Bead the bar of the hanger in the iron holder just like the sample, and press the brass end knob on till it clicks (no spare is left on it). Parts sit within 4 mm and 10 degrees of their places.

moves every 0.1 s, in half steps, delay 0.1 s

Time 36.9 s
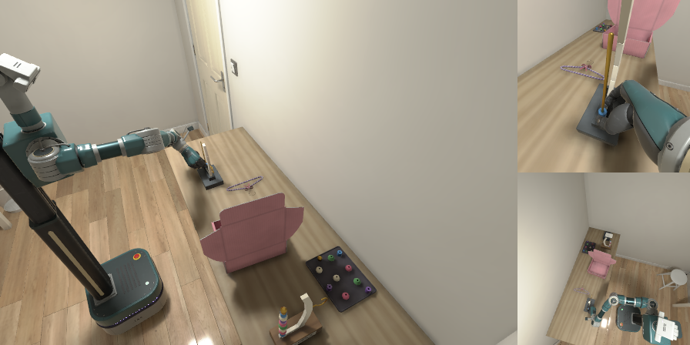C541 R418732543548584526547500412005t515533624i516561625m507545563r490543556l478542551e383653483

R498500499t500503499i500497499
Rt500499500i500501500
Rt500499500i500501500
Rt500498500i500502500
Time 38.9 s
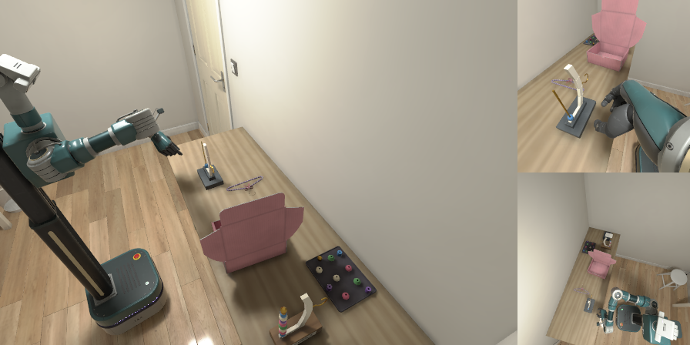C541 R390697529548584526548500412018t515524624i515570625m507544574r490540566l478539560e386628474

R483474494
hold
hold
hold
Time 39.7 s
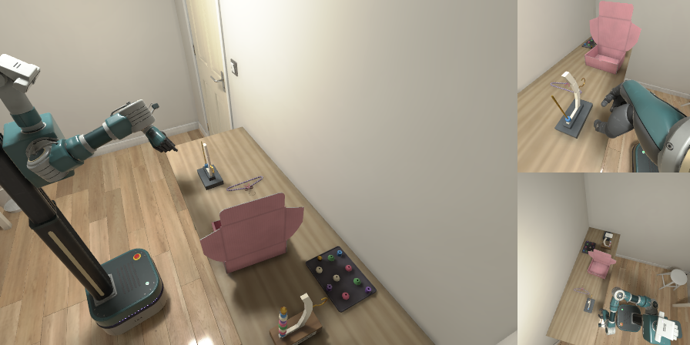C541 R388692528548584525547499412018t515524624i515570625m507544574r490540566l478539560e384620473

B509475495
R501500498502500501500 B511468493
R499498497 B514462492
B515456490
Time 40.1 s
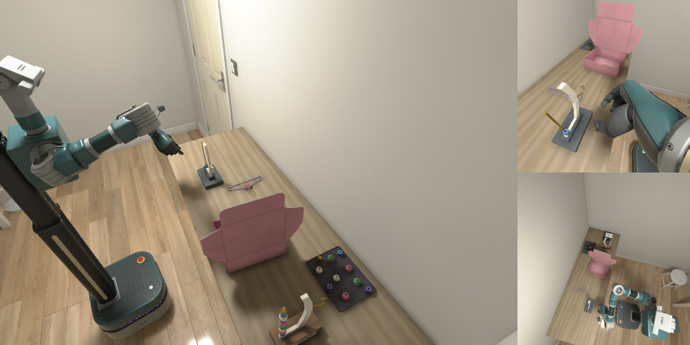C541 R398692520549584525546500411018t515524624i515570625m507544574r490540566l478539560e392620466

B517451490
B518447489
B520443488
R498500499 B521440487
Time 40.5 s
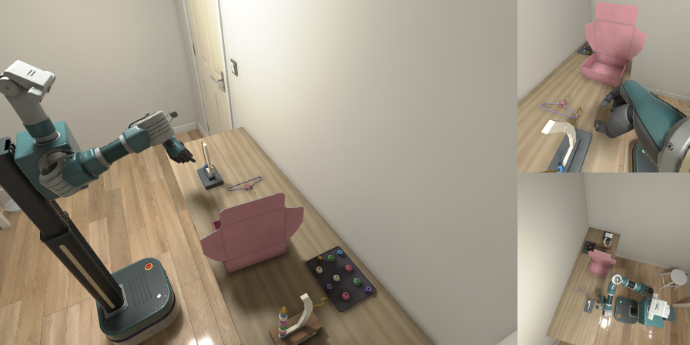C541 R416692503549584524543500410018t515524624i515570625m507544574r490540566l478539560e408620451

B521438486
B521436486
B522435486
B522435487
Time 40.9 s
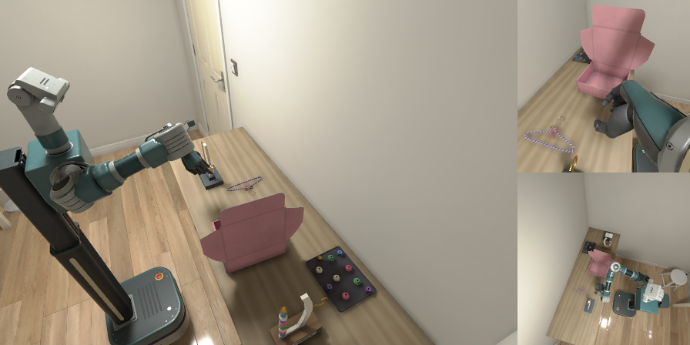C541 R439692482550584522540500408018t515524624i515570625m507544574r490540566l478539560e428620430

B522437487
B521438487
B521441487
B519444488
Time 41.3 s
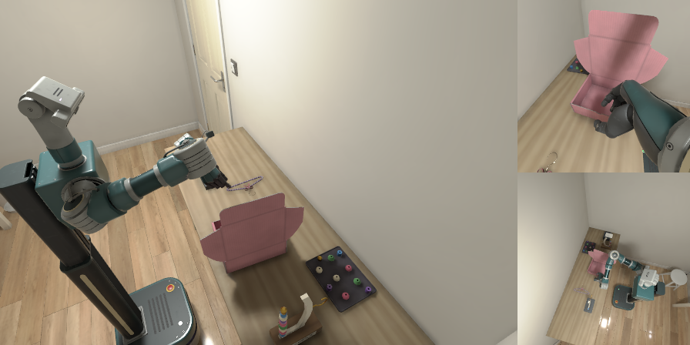C541 R463692457551584520536500407018t515524624i515570625m507544574r490540566l478539560e453620403

B518448489
B516452490
B515458491
B513464492
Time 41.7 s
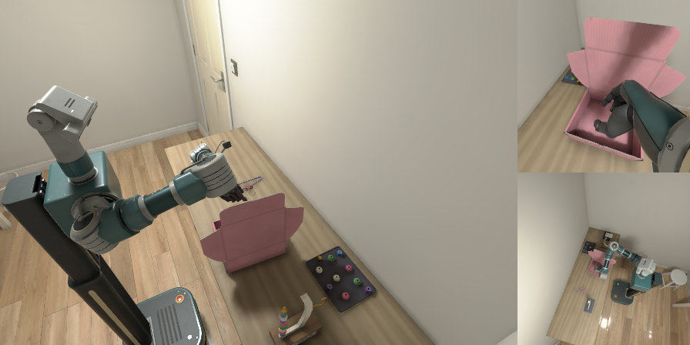C541 R478692441551584519534500406018t515524624i515570625m507544574r490540566l478539560e465620389

B511470493
B508476495
B506484497
B503491498
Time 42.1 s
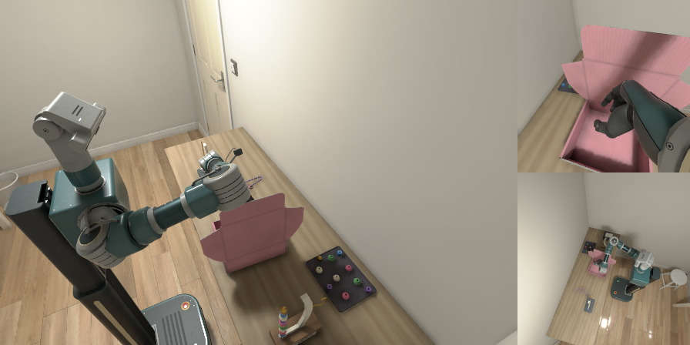C541 R487692430552584518532500405018t515524624i515570625m507544574r490540566l478539560e474620378

hold
hold
hold
hold
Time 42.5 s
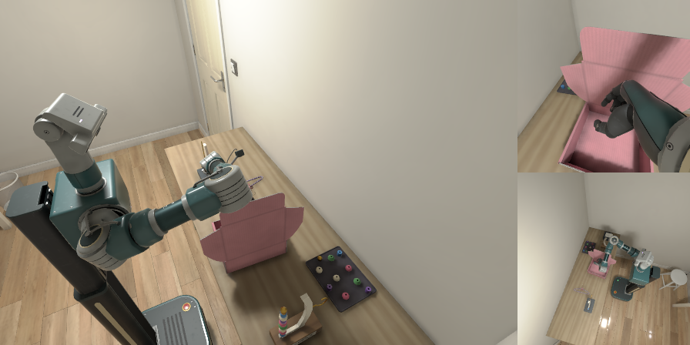C541 R488692429552584517532500405018t515524624i515570625m507544574r490540566l478539560e476620376

hold
R522484512
R546466526
R573450538500502498500
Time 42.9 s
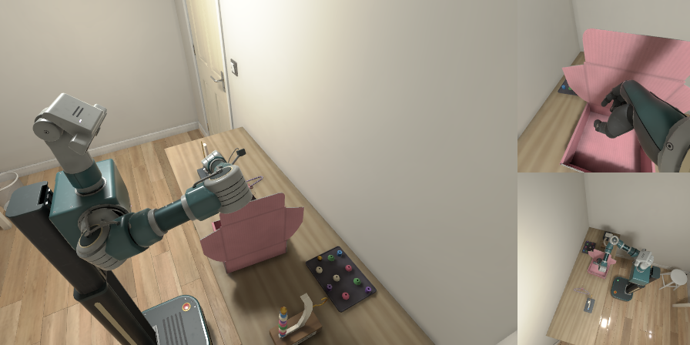C541 R491691430552584517532500405018t515524624i515570625m507544574r490540566l478539560e476620375

R582444542501504496500
R588440545501504494500
R584442542501504494500
R575448534
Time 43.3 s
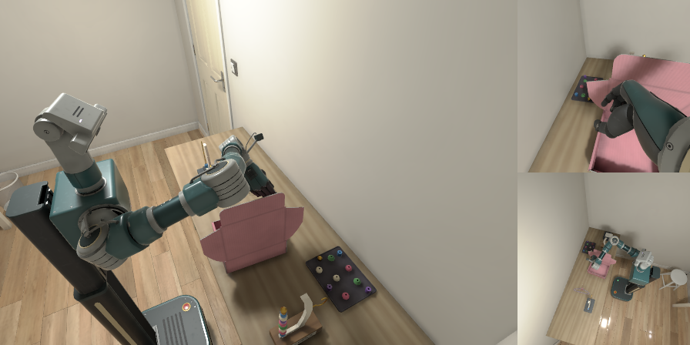C541 R510678439554583516529500404018t515524624i515570625m507544574r490540566l478539560e473616379

R567456527501504496500
R562462518
R559468512501502496500
R556472503501502496500
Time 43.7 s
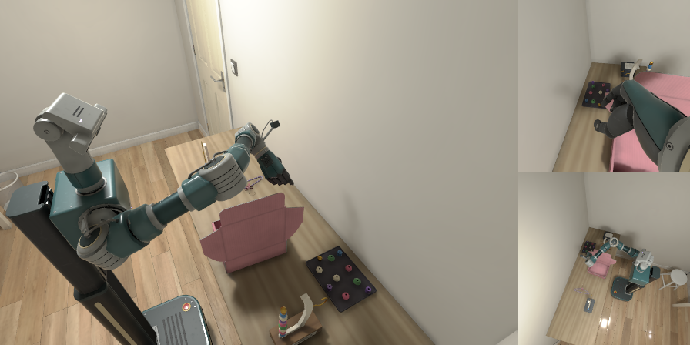C541 R522671443555582515527500404018t515524624i515570625m507544574r490540566l478539560e472616382

R555474497501502496500
R555478489501502496500
R552482480501502496500
R549488471501502496500
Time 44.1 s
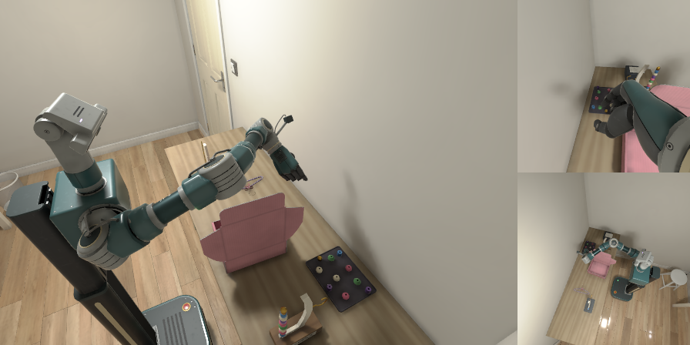C541 R534667442557581515526499403018t515524624i515570625m507544574r490540566l478539560e472617384

R548492465501502496500
R545496459501502496500
R544500452500502498500
R544504440500504498500
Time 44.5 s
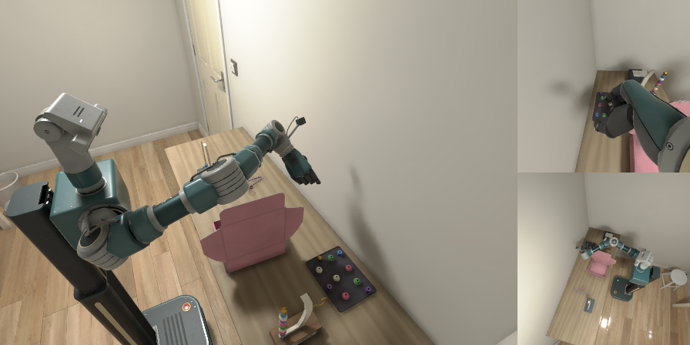C541 R546666434559580514524499403018t515524624i515570625m507544574r490540566l478539560e474618379

R546508428501504496500
R548512415501504496500
R552516405501504496500
R554516401501504496500
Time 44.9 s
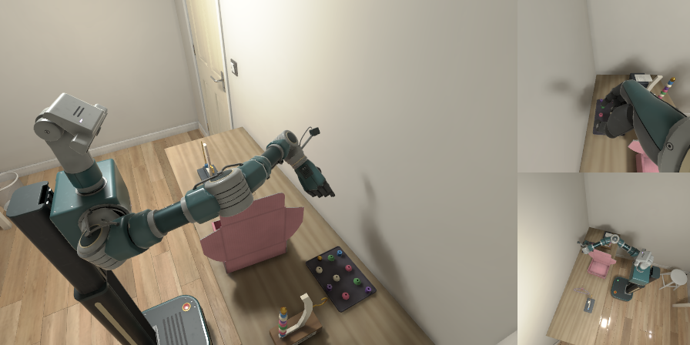C541 R555668420561578513522500402018t515524624i515570625m507544574r490540566l478539560e476618371

R552518401501504496500
R549516409501504496500
R542516418501504496500
R536518429
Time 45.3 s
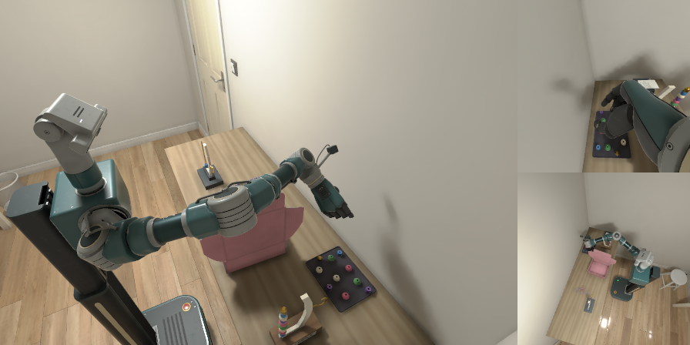C541 R567672399563577512519500402018t515524624i515570625m507544574r490540566l478539560e479621356

R529522436501502496500
R524528441501504496500
R517532446
R512538451500502498500
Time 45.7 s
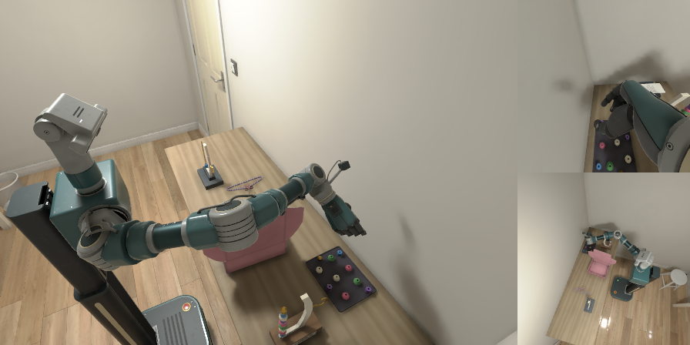C541 R573677388565576511517500401018t515524624i515570625m507544574r490540566l478539560e480624351

R507540457501502496500e507536471
R500548462
R496554465500502498500
R491560470498502498500
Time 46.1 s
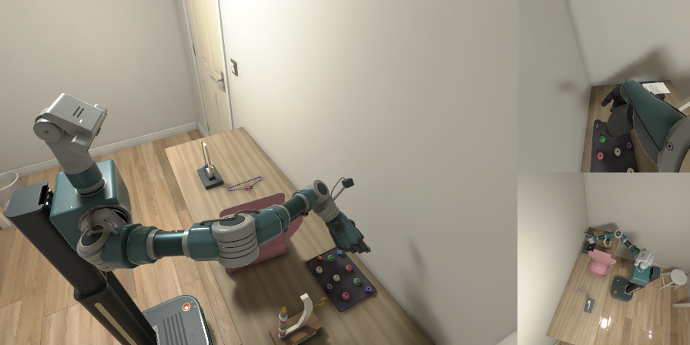C541 R574686379566575510515500401018t515524624i515570625m507544574r490540566l478539560e481629344

R486562475499504496500
R481570481
R476576484501502496500
R468590487501504496500
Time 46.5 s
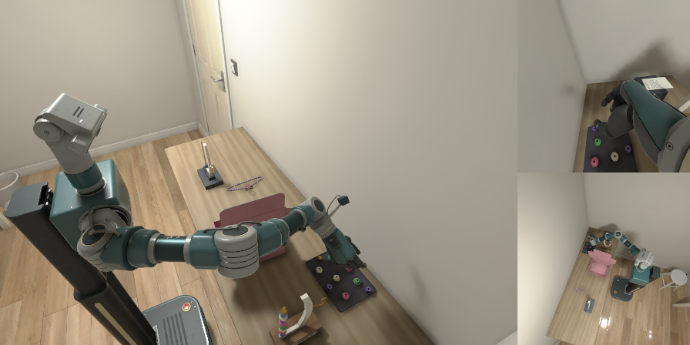C541 R572701374568573509513499401018t515524624i515570625m507544574r490540566l478539560e481636341

R463600488
R461606490501504496500
R463608490501504496500
R467600491
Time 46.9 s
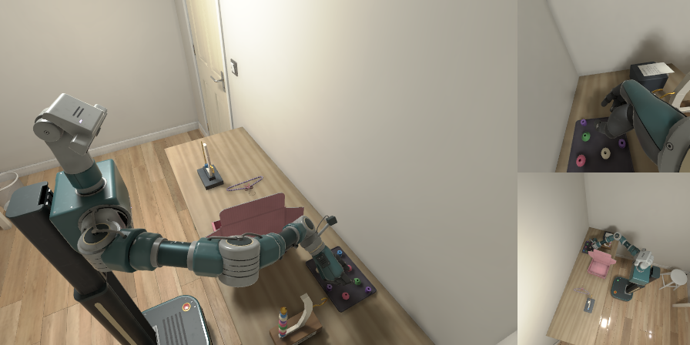C541 R566719372570571507511500401018t515524624i515570625m507544574r490540566l478539560e482644341

R477586490500502498500
R491564492
R501548494e498532522
R505524497
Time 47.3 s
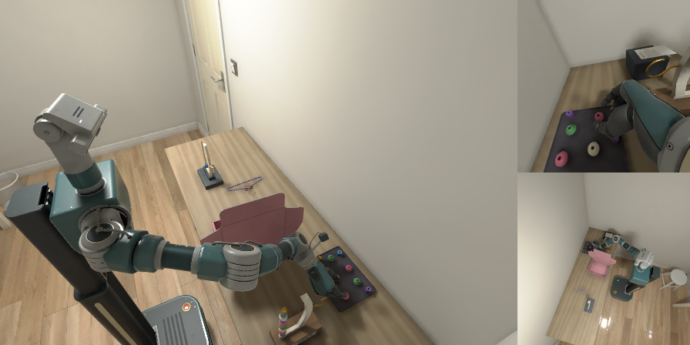C541 R563736370571571507509500400018t515524624i515570625m507544574r490540566l478539560e482654343

hold
hold
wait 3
R498496502
hold
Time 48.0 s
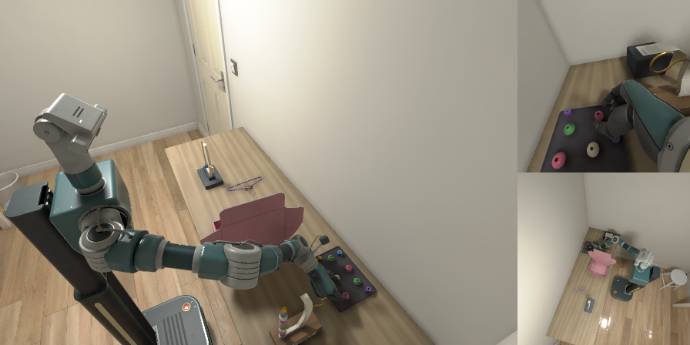C541 R563738369570571507509500400018t515524624i515570625m507544574r490540566l478539560e482656345

hold
R498498502
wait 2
R507512497
R517526493
R517536493
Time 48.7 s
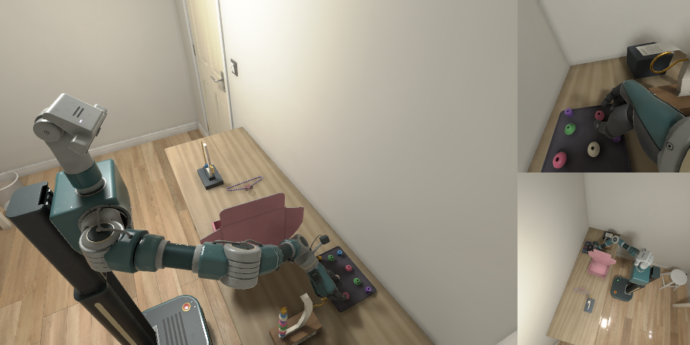C541 R564738369570571507509500400018t515524624i515570625m507544574r490540566l478539560e482656345

R509534495t501503500i500498500
R500524500t501505500i500493500
R498512500i499496500
Rt500504500i500496500
